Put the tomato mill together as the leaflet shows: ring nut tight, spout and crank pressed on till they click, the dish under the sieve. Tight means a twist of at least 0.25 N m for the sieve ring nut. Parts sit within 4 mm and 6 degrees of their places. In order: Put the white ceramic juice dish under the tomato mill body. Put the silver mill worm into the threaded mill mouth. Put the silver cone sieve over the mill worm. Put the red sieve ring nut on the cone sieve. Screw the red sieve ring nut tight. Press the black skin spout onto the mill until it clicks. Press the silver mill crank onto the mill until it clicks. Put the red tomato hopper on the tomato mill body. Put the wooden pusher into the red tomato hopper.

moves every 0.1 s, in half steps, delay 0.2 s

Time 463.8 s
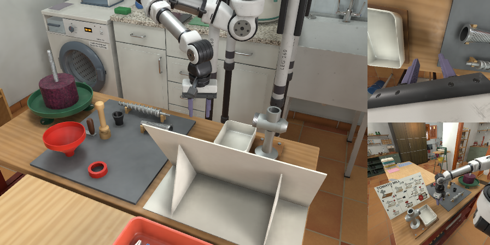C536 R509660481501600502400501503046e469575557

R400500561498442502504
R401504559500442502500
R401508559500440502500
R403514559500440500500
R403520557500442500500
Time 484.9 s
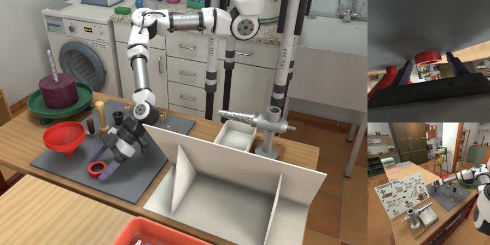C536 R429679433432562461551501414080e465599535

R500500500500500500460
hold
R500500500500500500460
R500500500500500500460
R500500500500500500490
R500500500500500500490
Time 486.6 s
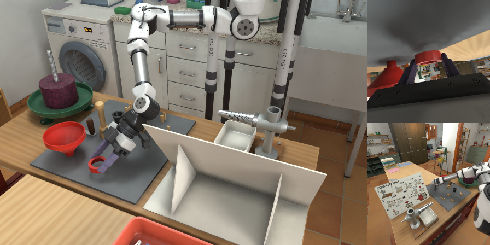C536 R431673434434564461550499413057e465594538

R598478539490516449500
R602478542492518447500
R604480542494518443500
R604482542496518443500
R604482542498520443500
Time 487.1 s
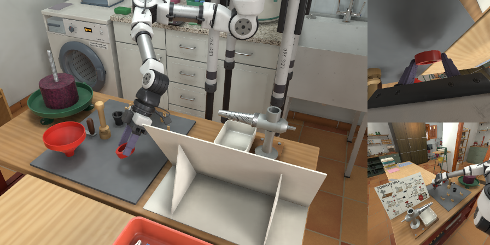C536 R453666443458582461534475409057e465589550

R606482542500520444500
R606482542504520444500
R606482542507520442500e506528539
R606480542509522443500e504534537
R606478542508522445500
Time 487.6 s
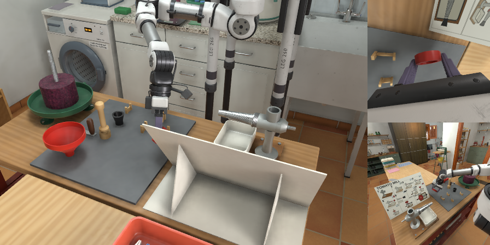C536 R480661454495593465502465406057e467590562

R606476542512520445500
R604478544514520445500
R600476541516518447500
R590478538516516451500
R569484528512512463500
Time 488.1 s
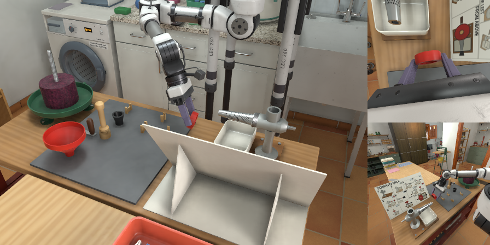C536 R507655465534589470470480407057e469598571

R544490517509508475500
R523494509506504487500
R510498503503502494500
hold
R500500500
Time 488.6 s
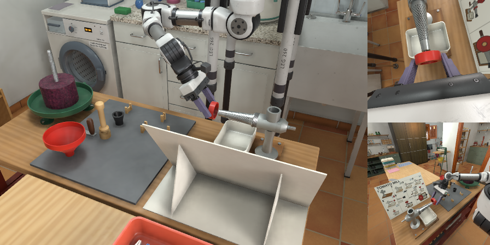C536 R523651471555579474458499409057e470603575

hold
hold
R521504490
R545508479
R562506469502500498500
R568500465504500498500
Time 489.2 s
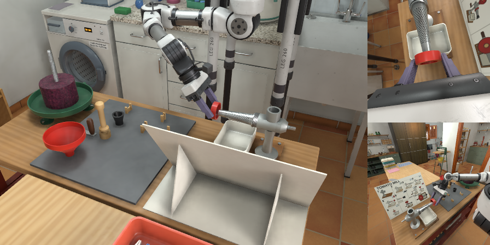C536 R524651471555579474457500410057e470603574

R572498466504500498500
R572498468502500498500
R561498473
R547498477500500498500
R528498487
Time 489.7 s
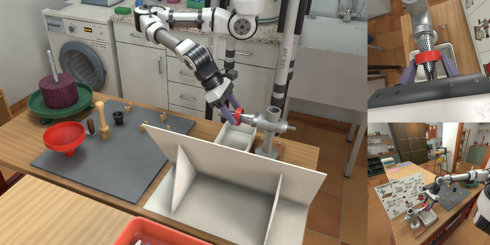C536 R542652463556579476457503410057e465600555

R511500493
R502500498
hold
R500500500502500500500
hold
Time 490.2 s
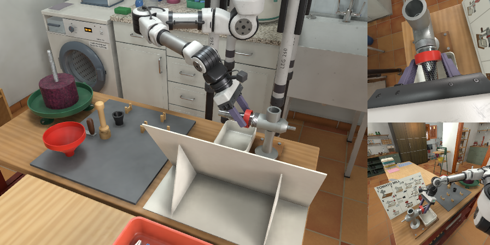C536 R549652459557579476457504410057e464599547

hold
R500500500
R504498498
R508498497
R511498495
R511500495
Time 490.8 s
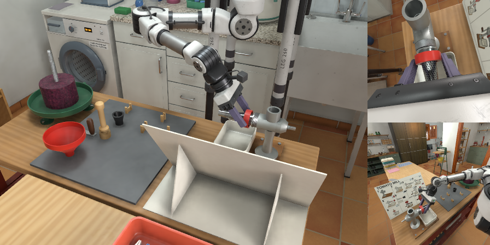C536 R549652459557579477457505410057e464599547

R508498497
R504496498
R504496496
R506498497
R509500495
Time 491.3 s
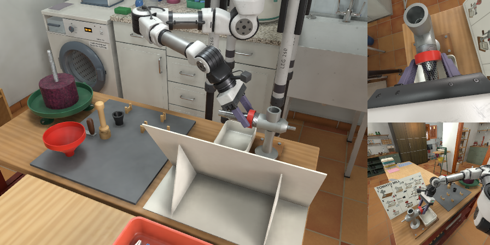C536 R551651458557579477457504410057e464598544

R508500497
R506500497
R500498500
hold
hold
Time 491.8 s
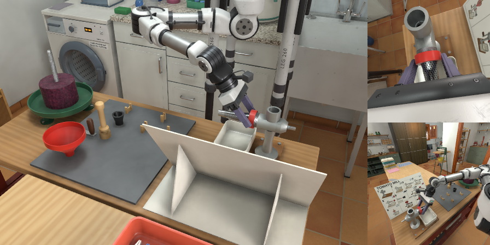C536 R552651458557579477457505410057e464598542

hold
hold
hold
R502498502534500482500
R504498502573500462500
R506498505598500451500
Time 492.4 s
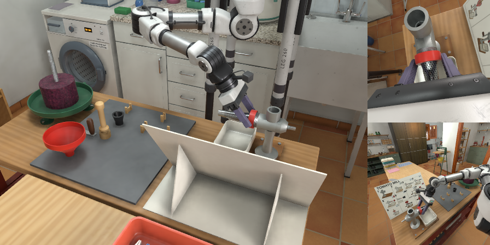C536 R552651458557579479457506410057e464598543

R506496503602500449500
R504496502600500451500
R504496500590500456500
R502496500555500472500
hold
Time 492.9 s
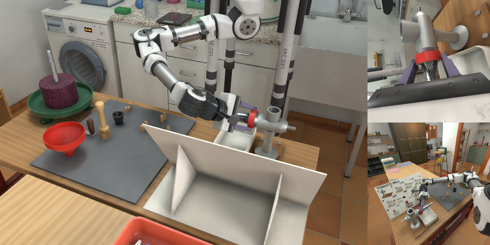C536 R553650459585540535479586454057e468611522

hold
hold
R500500498500502500515
hold
hold
hold
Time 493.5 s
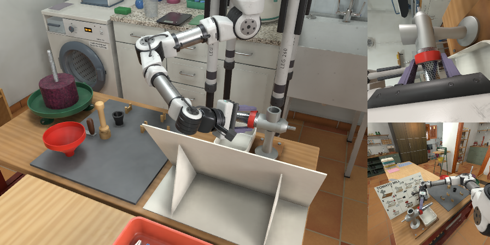C536 R553650459587527541486594468057e470617517

hold
hold
R500502502481500510500
R500504500445500526500
R498504500413500540500
R496502498398500549500
